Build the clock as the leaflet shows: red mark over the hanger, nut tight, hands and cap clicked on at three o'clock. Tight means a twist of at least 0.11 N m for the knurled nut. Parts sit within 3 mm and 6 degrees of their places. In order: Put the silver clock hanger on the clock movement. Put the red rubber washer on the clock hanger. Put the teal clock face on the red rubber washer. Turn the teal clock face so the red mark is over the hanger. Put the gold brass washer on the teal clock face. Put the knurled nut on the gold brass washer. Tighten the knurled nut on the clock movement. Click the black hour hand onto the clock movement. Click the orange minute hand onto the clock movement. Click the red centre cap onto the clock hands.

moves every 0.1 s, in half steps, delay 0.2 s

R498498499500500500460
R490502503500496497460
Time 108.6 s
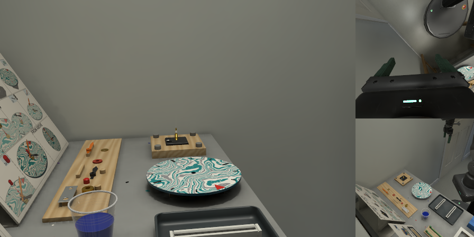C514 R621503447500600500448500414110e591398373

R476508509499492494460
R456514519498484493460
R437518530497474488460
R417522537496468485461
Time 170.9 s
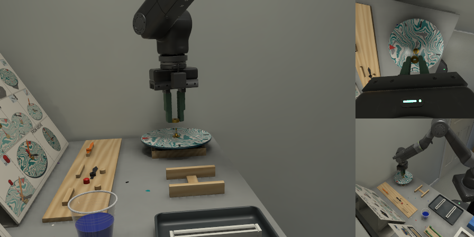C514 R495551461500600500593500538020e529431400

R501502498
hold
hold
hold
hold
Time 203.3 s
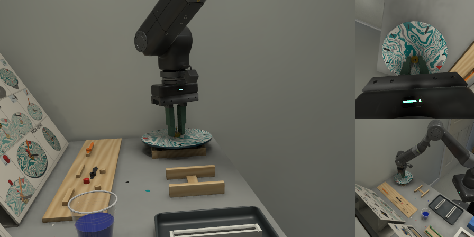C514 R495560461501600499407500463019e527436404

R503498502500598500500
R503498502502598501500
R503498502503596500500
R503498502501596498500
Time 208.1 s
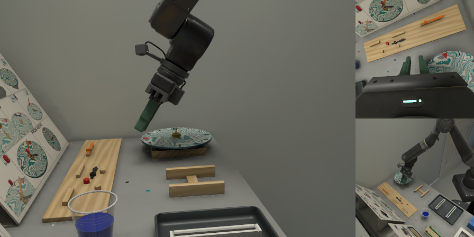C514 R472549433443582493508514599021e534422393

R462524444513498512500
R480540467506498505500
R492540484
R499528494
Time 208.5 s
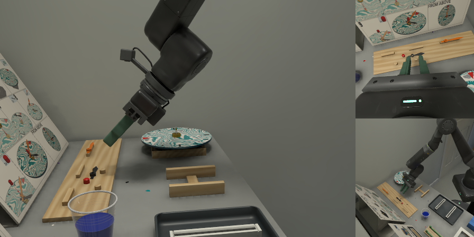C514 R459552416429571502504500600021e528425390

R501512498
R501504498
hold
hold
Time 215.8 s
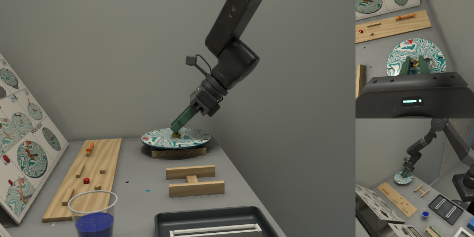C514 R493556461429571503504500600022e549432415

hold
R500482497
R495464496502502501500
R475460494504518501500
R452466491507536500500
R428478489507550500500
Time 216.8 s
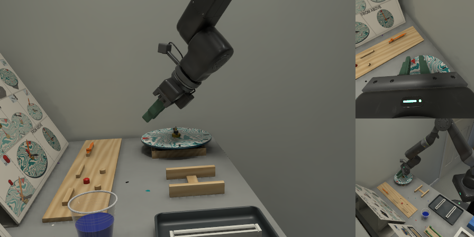C514 R473548459440569541551494586022e536425399

R419498481503564502500
R423496482501564506500
R427498480501562508500
R438502483500556507500
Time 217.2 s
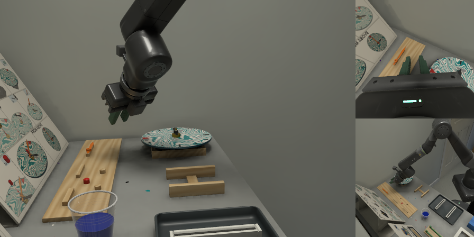C514 R454547455466567566586495550022e520430389

R449508484497548508500
R464520488496534505500
R477530490498522503500
R491528496499510502500
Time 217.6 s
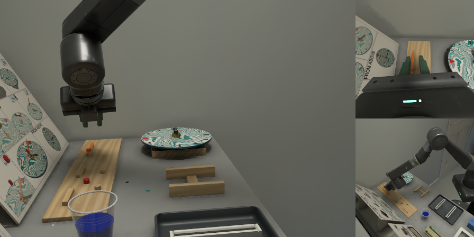C514 R443549452486567573598500519022e510438385

R498520499
R502510501
hold
hold
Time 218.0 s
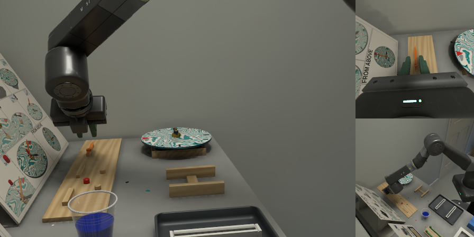C514 R441555451491568573599500512022e505445385

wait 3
R502498501
hold
hold
R503498500
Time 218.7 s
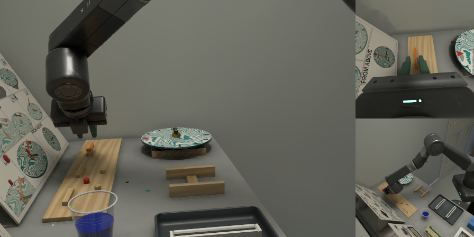C514 R441555452491568573599500512022e505445385

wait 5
R501510498500502500500
R502522497500504500500
R502528497
R502524497
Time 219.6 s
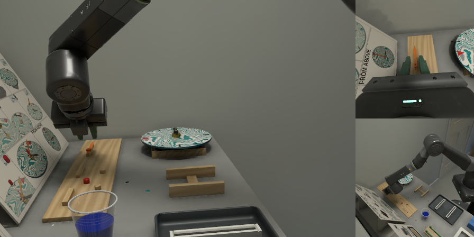C514 R441557452492568573599500511022e505446386

R501518498
R503514500
hold
R501500498
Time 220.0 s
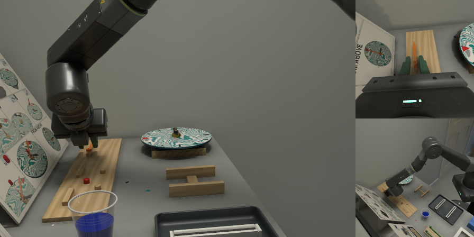C514 R441562451492568573599500510022e502450386

R501498498500500500478
hold
hold
hold
hold
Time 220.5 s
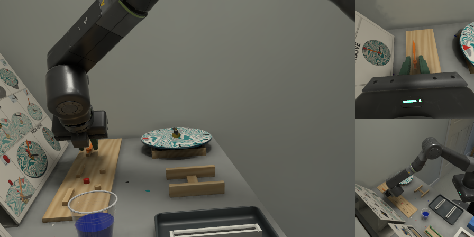C514 R441563451492568573599500510022e502450386

hold
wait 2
R500484500
R502464501
R507442500502496501500
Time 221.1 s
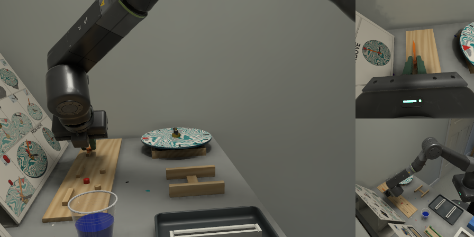C514 R441563451492568573599500510011e502450386

R513432502503488502500
R533444510504470498500
R554468515505450494500
R562486517503440492500
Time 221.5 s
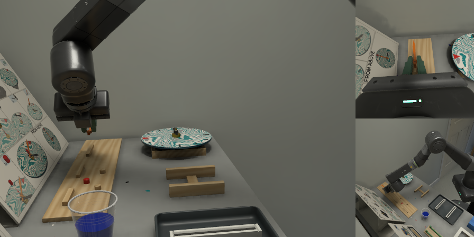C514 R444549452484566573598499522011e510438385

R566494515500438493500
R569500514499438494500
R573500512498438496500
R574500511497436498500
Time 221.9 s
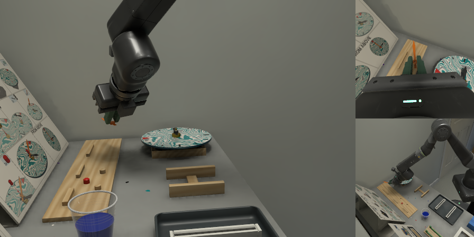C514 R457547456459566562581495559011e521429389

R577500510496436499500
R580502510494436501500
R580502507495438504500
R571500506495444504500
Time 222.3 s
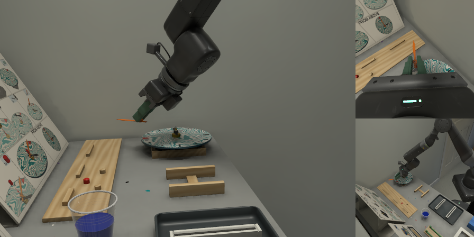C514 R473548458436568535543495590011e536425399

R561500506496450502500
R548502503497460500500
R538504503497470500500
R522508501499480502500
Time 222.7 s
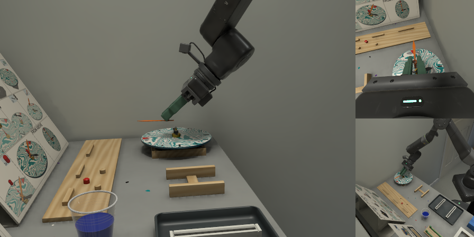C514 R490548460426568501500499600011e550428412

R508512499
R504508498500498500500
hold
hold
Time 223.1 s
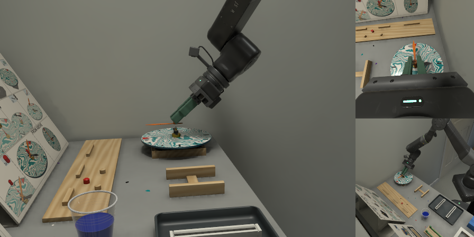C514 R493550460426567494491500600011e551431415

hold
hold
R500498497
R498498496
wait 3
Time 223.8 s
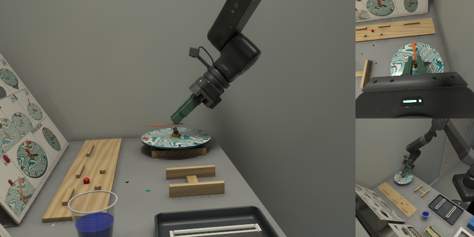C514 R493550460426567494491500600011e551431415

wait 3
R501502498
R500506500
R500508500
R501508498
R501508498
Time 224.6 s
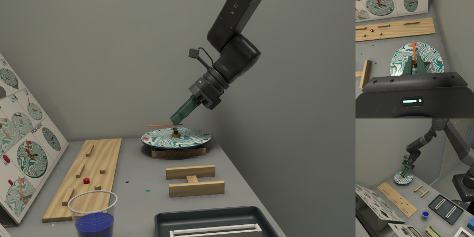C514 R493552461426567494491500600011e551432416

R500510497
R500510497
R500508497
R501508498
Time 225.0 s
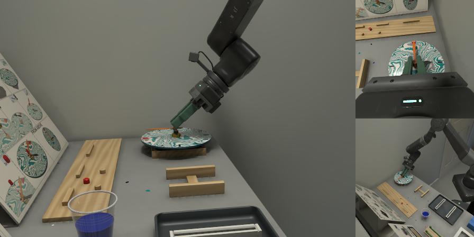C514 R493554461426567494491500600011e550433417

R500502497
R500498497
R500496497
hold
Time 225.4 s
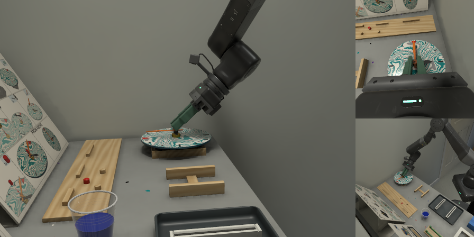C514 R493555461426567494491500600011e550434418

hold
hold
hold
R500496497500500500514
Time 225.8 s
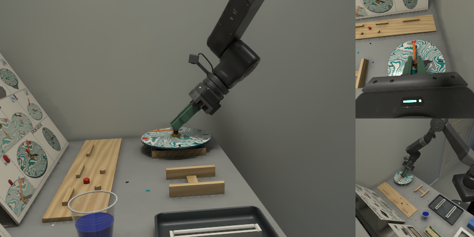C514 R493554461427568494491500600011e550434417

R500496497500500500511
hold
hold
hold
hold
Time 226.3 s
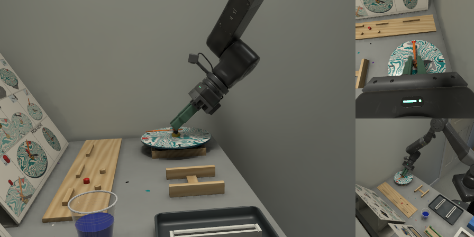C514 R493554461427568493491500600019e550434417

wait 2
R502484497
R498470493
R482466471501498498500
R461474448501496498500
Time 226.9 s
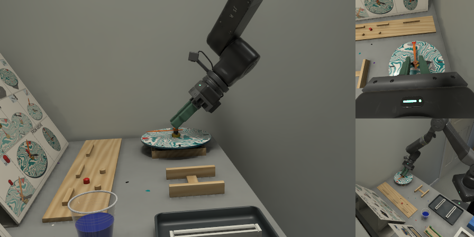C514 R493552461426567494491500600022e550433417

R444486428501494498500
R435496414500492497500
R430498407500492497500
R428498406500492500500
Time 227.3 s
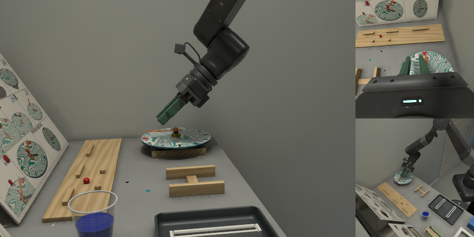C514 R481548446428569491487500599022e544427407

R428498406500492500500
R430498407501492498500
R431498408501492498500
R435500411500494497500
